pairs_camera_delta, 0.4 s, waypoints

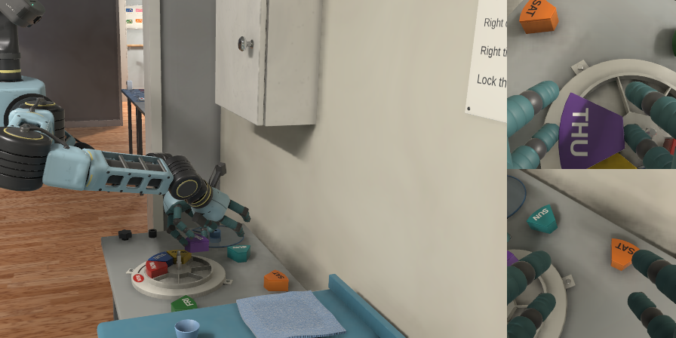R -55 120 1287, 40 47 79, 83 16 -53, 58, tips 19 -37 131, 19 37 131, -19 37 131, -19 -37 131. L -144 167 1441, 50 81 -32, -71 16 -69, 47, tips 19 32 131, 19 -31 131, -19 -33 131, -19 33 131. Base. Camera 1490, 3 -97 -26

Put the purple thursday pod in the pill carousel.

R: position x=+0 y=-1 z=+1 grip=+1 thumb thumb_x=+0 thumb_y=+0 thumb_z=+0 index index_x=+0 index_y=+0 index_z=+0 middle middle_x=+0 middle_y=-1 middle_z=+0 ring ring_x=+0 ring_y=+0 ring_z=+0 | L: position x=+2 y=+14 z=+2 rotation rx=+0.0 ry=-0.2 rz=-0.4 grip=+1 thumb thumb_x=+0 thumb_y=+0 thumb_z=+0 index index_x=+0 index_y=+0 index_z=+0 middle middle_x=+0 middle_y=+2 middle_z=+0 ring ring_x=+0 ring_y=-2 ring_z=+0 | base forward=+0 left=+0 turn_left=+0.0
